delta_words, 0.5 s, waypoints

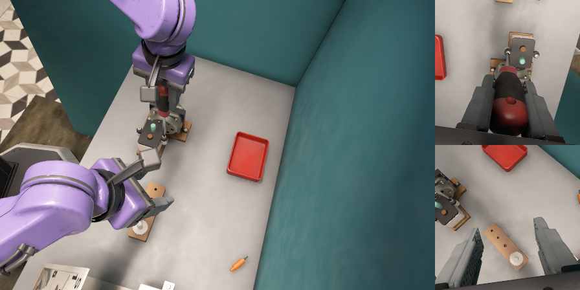R -38 560 197, 45 81 37, 64 0 -77, 60. L -31 556 382, 0 100 0, -93 0 36, 32. Camera 788, 12 88 45, 99 -13 0

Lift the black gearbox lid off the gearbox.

R left 10 down 35 away 61 tipnear 1 ccw 12 open 6 L right 7 up 53 away 29 ccw 1 close 31
